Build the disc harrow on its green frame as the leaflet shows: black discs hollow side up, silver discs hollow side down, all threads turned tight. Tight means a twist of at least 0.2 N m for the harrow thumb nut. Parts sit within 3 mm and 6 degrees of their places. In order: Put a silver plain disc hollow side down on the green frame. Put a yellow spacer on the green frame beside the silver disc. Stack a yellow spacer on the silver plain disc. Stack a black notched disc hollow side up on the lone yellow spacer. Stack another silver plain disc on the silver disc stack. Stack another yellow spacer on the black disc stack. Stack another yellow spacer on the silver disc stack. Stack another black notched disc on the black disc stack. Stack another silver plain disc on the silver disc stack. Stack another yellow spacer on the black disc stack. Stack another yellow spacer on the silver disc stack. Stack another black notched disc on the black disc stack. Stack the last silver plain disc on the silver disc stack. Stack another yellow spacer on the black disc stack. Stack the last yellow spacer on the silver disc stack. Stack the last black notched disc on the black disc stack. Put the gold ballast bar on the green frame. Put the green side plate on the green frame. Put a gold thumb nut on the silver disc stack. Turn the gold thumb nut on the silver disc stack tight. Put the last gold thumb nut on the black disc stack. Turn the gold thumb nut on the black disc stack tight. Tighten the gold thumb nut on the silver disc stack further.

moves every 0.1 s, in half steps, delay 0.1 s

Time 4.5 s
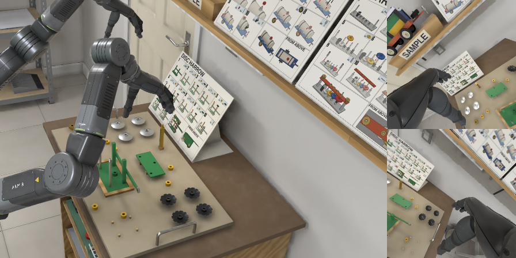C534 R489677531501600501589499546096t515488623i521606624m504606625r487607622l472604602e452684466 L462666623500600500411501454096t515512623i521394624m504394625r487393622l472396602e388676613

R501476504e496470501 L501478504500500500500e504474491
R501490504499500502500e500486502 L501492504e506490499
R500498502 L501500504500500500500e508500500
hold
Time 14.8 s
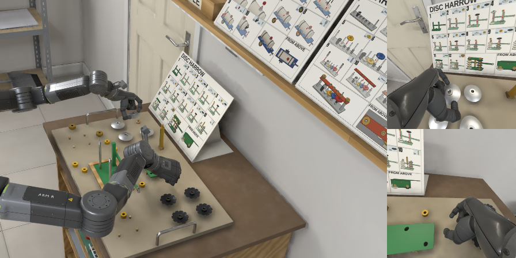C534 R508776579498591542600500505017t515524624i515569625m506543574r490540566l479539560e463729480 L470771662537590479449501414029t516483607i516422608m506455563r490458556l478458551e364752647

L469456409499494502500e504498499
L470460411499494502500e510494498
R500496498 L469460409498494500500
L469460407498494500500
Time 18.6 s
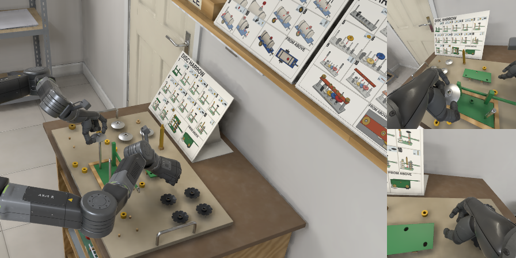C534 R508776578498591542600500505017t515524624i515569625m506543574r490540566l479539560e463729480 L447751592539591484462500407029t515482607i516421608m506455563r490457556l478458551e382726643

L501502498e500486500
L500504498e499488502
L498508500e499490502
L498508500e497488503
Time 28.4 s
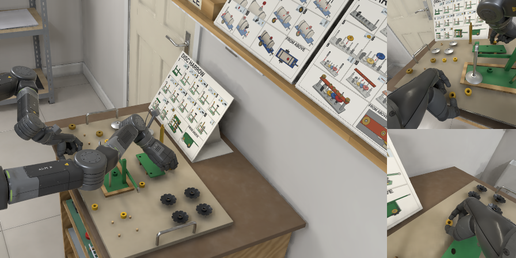C534 R509781600526591533580499440004t515534624i515562625m506544565r491540558l479540553e449730525 L423779595538591481454500411018t517476606i517431607m506456574r490460566l479461560e363735653

R480458486502496500500 L505458530500496500500
R463450474500492500500m500501499r500501499l500501499 L515448554500494500500
R448442463500490500500 L524444572500492500500
R438440458500488502500 L530446579500492500500
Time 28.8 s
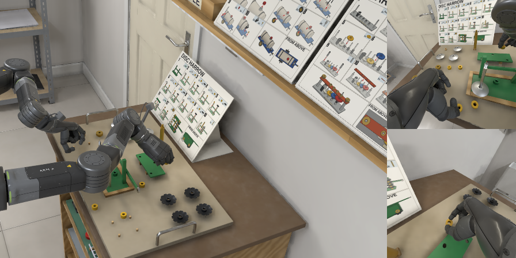C534 R505773598525590535581499442005t515534624i515562625m506544564r490541557l478541551e454727519 L425771602538591482457500410018t517476606i517431607m506456574r490460566l479461560e358729656

R434442457500486502500t500510497r500502499l500501500 L533450583500490500500e456466515
R433444455498484500500 L535452584502490500500e466470511
R431446455498484500500 L537456582502490500500e477478506
R429448454500484502500 L536462578500490500500e483484504
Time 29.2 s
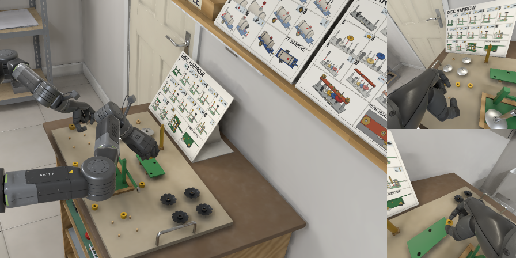C534 R489759588522590537588499452005t515534624i515562625m506545563r490543556l478542551e460721505 L433759623539591485464500407018t517476606i517431607m506456574r490460566l479461560e348722660

R429450454500484502500e511466452 L532470570500492498500
R429452454500484500500e507450455 L527478561501494498500
R431456453498484500500e502440458 L523488550502494500500
R434462457499486502500e498444466 L518496541
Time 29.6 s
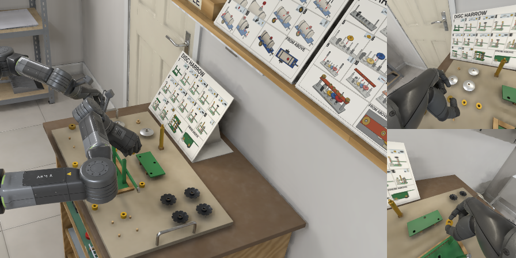C534 R476750580518590540592499461005t514534624i515562625m506545563r490543556l478542551e462713495 L439754636540591486468500405018t517476606i517431607m506456574r490460566l479461560e345719661

R441470461499490502500e495448472 L513504526
R448480465499492502500e493454479 L505510513
R456488472e492456483 L503510505
R468502479e494474493
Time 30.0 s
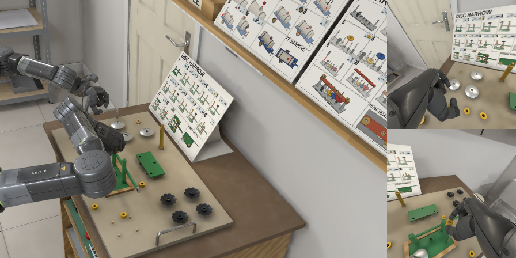C534 R463744572514590540595499469005t514534624i515562625m506545563r490543556l478542551e461702488 L442755643540591487470500405018t517476606i517431607m506456574r490460566l479461560e345720661

R480510486500498500500e499494496
R492512494e500502500
R499508496
hold
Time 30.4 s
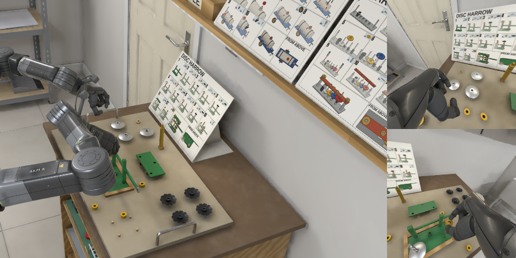C534 R458746569514590541595499470005t514534624i515562625m506545563r490543556l478542551e460699487 L443756643540591487470500405018t517476606i517431607m506456574r490460566l479461560e345720661

L497498497
hold
R500498498
hold
Rt502510497
hold
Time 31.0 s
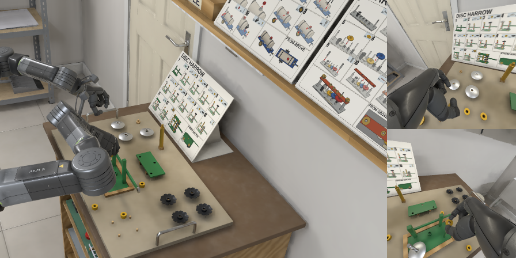C534 R458746569513590541595499470005t514534624i515562625m506545563r490543556l478542551e460699487 L443756643540591487470500405018t517476606i517431607m506456574r490460566l479461560e345720661

hold
hold
hold
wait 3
R497506497
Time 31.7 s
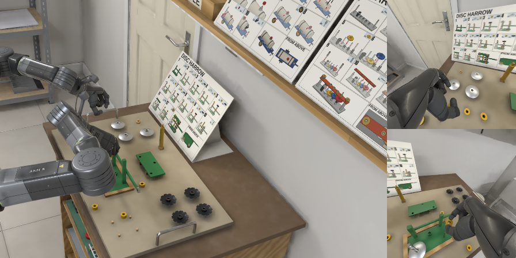C534 R458746569513590541595499470005t515534624i515562625m506545563r490543556l478542551e460699487 L443756643540591487470500405018t517476606i517431607m506456574r490460566l479461560e345720661

R497512497
R499514496
R500510498
R500510498
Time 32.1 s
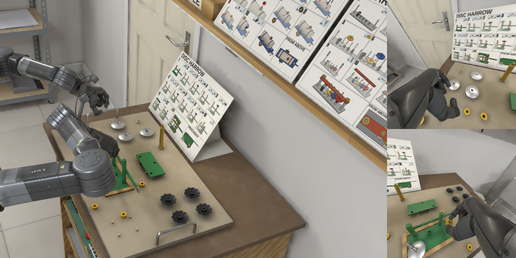C534 R458749569513590540595499470005t515534624i515562625m506545563r490543556l478542551e461700487 L443756643540591487470500405018t517476606i517431607m506456574r490460566l479461560e345720661

R500512498
R500518498
R500526498
R499536496
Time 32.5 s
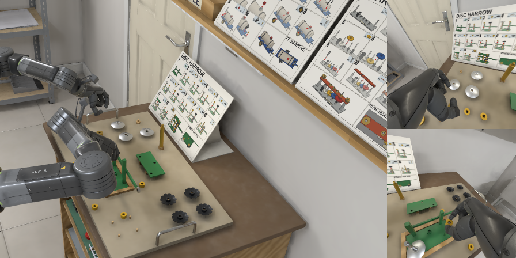C534 R458753569513590541595499470005t515534624i515562625m506545563r490543556l478542551e461702487 L443756643540591487470500405018t517476606i517431607m506456574r490460566l479461560e345720661

R499546496
R500554498
R500560498
R500562498
